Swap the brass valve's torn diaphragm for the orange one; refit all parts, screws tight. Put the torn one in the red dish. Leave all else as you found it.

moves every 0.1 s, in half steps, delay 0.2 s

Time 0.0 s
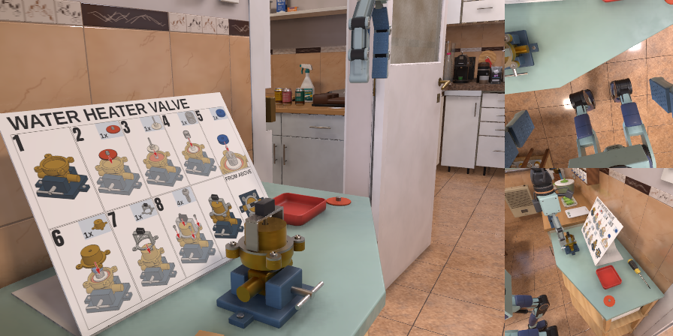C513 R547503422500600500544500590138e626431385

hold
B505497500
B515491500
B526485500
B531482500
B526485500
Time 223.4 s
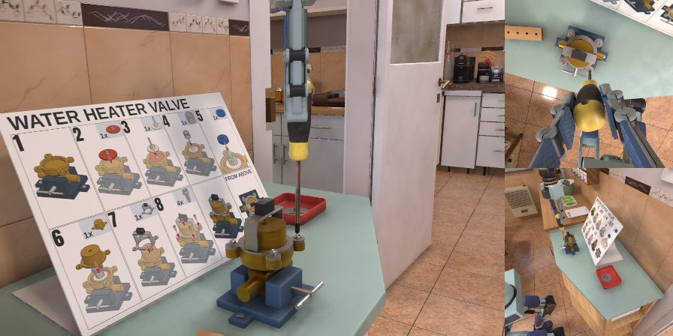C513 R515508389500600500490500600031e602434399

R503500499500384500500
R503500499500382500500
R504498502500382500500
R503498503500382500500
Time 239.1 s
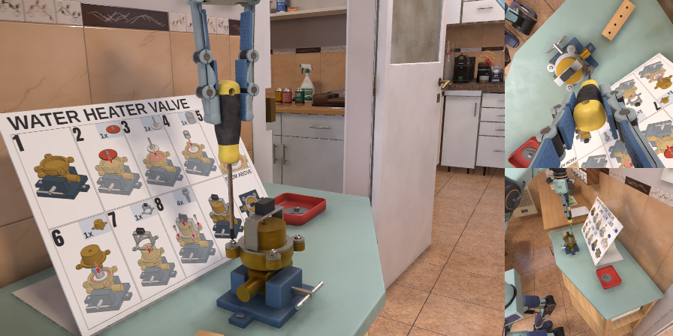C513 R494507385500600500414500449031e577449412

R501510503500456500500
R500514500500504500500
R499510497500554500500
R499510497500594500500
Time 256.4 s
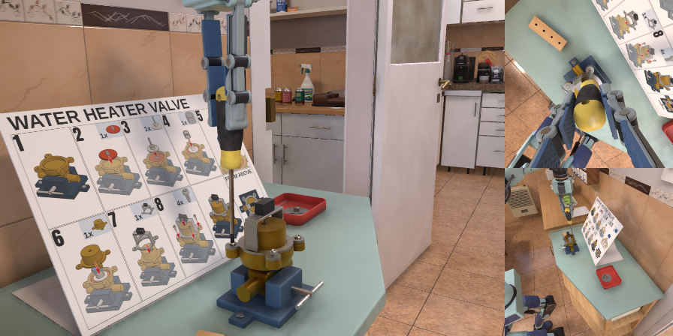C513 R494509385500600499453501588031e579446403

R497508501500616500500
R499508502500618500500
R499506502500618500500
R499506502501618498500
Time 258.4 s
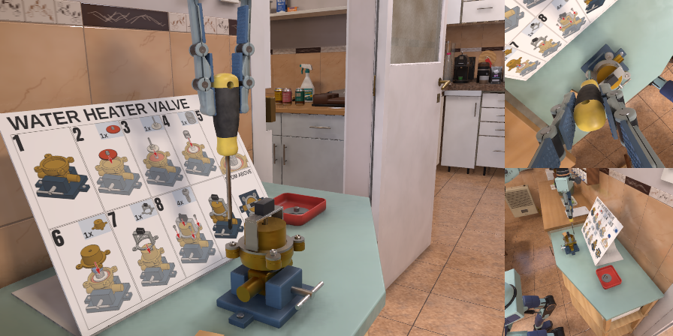C513 R493505389500600500583500556031e580444397

R518500528500386500500
R523500523501388498500
R530500517501386498500
R530502511498384499500
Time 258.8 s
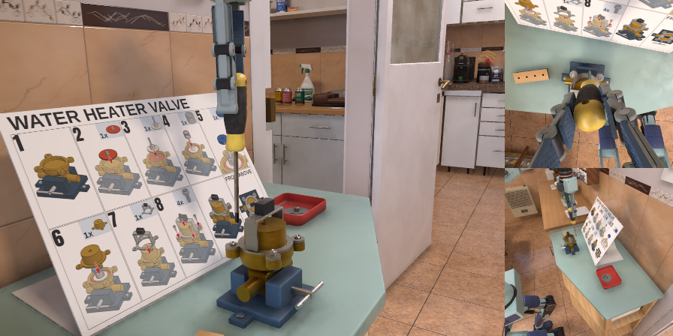C513 R495505396499600500511500599031e582444402

R525504507500384500500e525490522
R521506503500394500500
R513504501501436498500
hold
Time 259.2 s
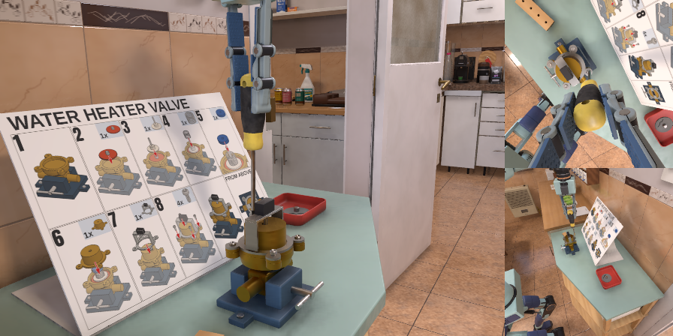C513 R501506398499600500430499571031e588441407

hold
R500502500500500500500
hold
R500500500500494500500
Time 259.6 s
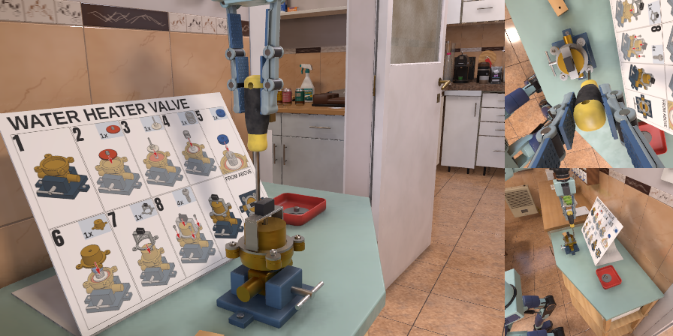C513 R502506398500600500418500557031e589441408

R500502500500462500500
R501508498498436499500
R501512498498458499500
R500514500500502500500
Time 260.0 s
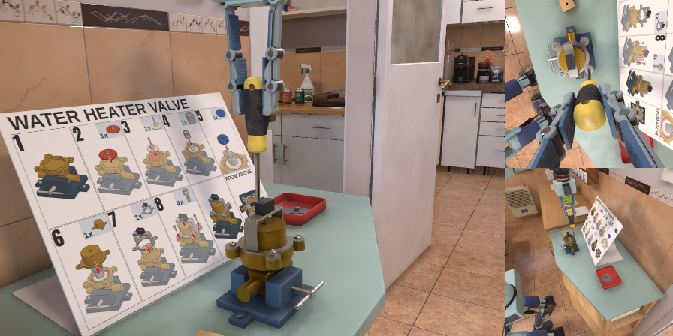C513 R502507398500600500408500540031e589441408

R500510500500552500500
R498510499500590500500
R497508501500606500500
R497508501500610500500
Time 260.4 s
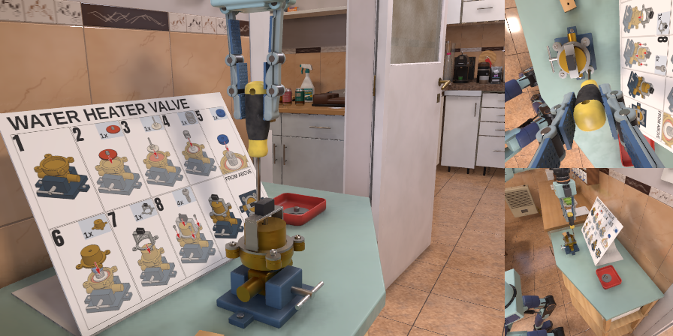C513 R503508398500600500415500553031e590441408

R497508501500612500500
R497508501501610498500
R497508501501610498500
R499508502500608500500
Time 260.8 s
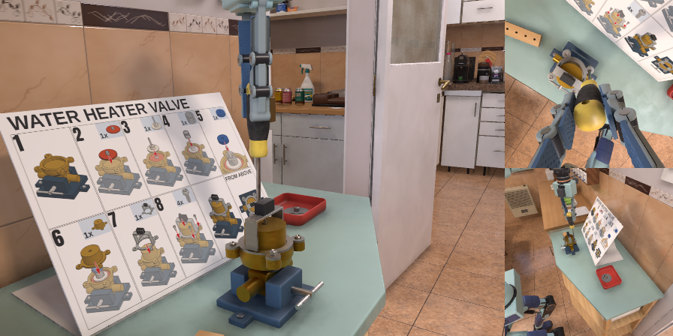C513 R502508398500600500482500598031e590440405

R501508503500610500500
R499508502500610500500
R500508500501612498500
R500508500501610498500
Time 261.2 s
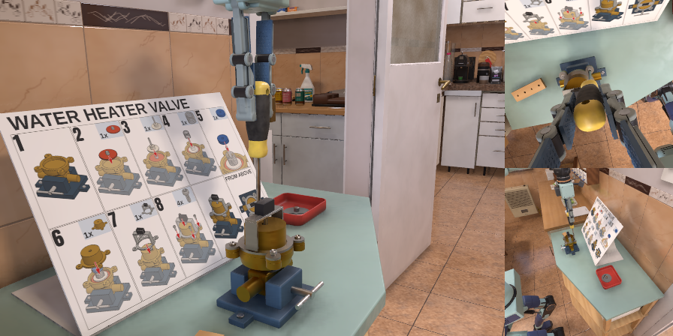C513 R502508398499600499560501580031e590439401

R500508500500610500500e500500496
R502508501500612500500
R502508501498610499500
R500508500498610499500
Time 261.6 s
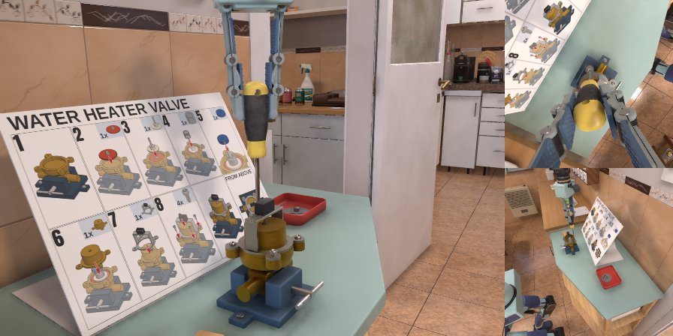C513 R502508398500600500599500510031e590439399

R501508498501610498500
R501508498501604498500
R501500498500566500500
R500492500500514500500
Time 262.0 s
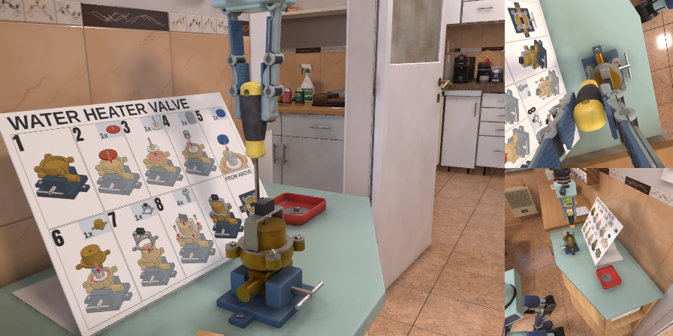C513 R503508399500600500575500434031e590439397

R500490500500454500500
R500494500500408500500
R497498501500388500500
R497500501498384499500
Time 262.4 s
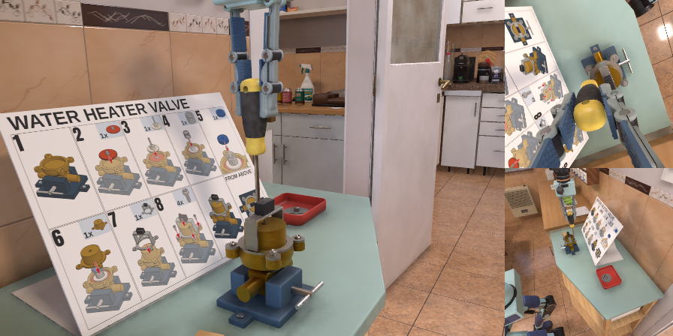C513 R503507399500600500580500440031e590439396

R498500499498382499500
R498500499500384500500
R499500497500382500500
R501500498500382500500
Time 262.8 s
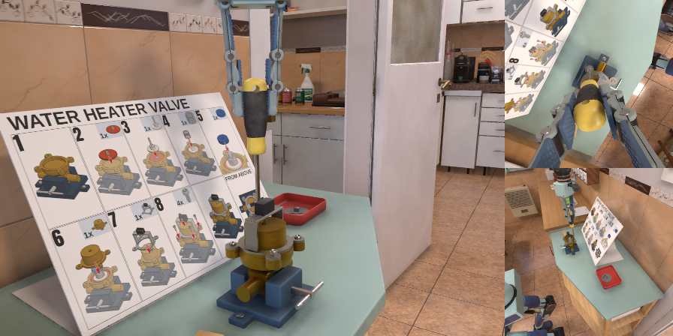C513 R502507399500600500597500524031e590439399

R501500498500382500500
R501500498500384500500e500502520
R501500498500384500500
R500500500498384499500
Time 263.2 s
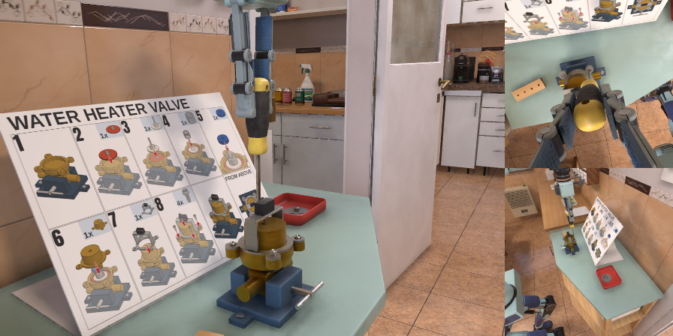C513 R502507398500600500541500591031e590439401

R501500498498382499500
R501500498500384500500
R503500499500384500500
R503500499499382502500
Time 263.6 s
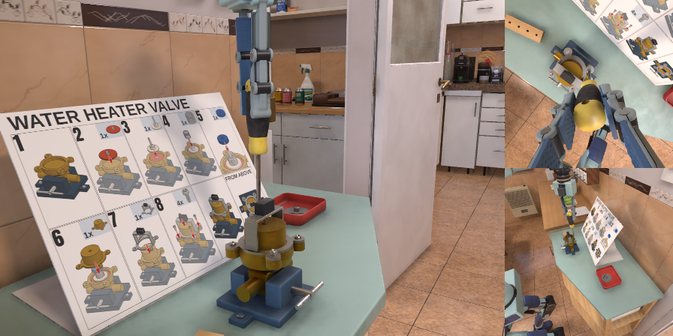C513 R502507398500600500455501589031e589440405

R502500501499384502500
R502498501500382500500
R500500500500382500500e495510526
R500500500500392500500
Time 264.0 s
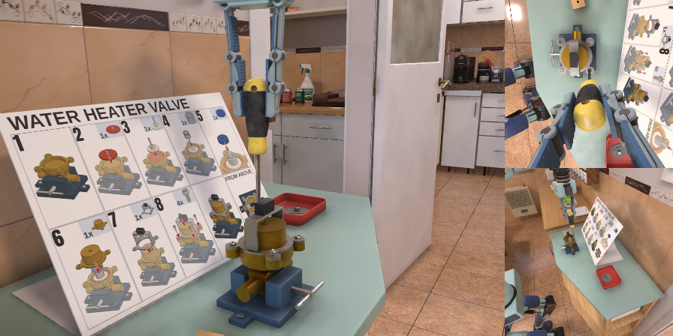C513 R503507398500600500402500520031e590441408

R501498503500432500500
hold
R500500500500496500500
hold
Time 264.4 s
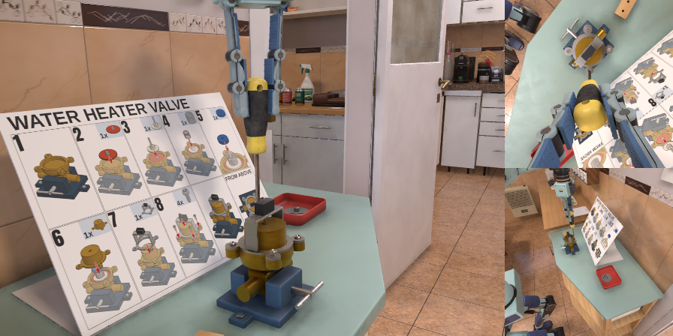C513 R503507398500600500409500458031e589442413

hold
R499502502500464500500
R501504503500434500500
R502508501500458500500
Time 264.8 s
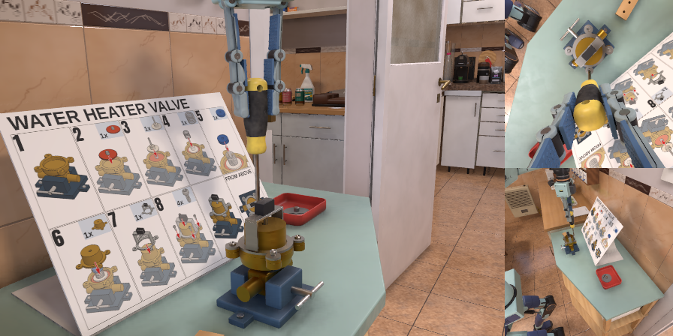C513 R503507398500600500411500454031e589442413

R501512498500502500500
R498510499500554500500
R498508499500594500500
R498508499500612500500
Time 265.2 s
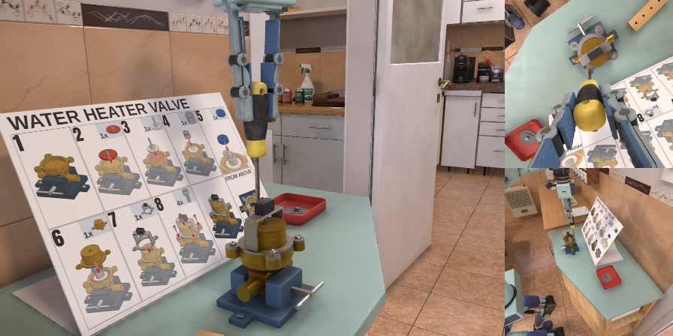C513 R503508398500600500420500439031e589443415

R498508499500616500500
R496508498501616498500
R496508498501616498500
R498508499502616501500
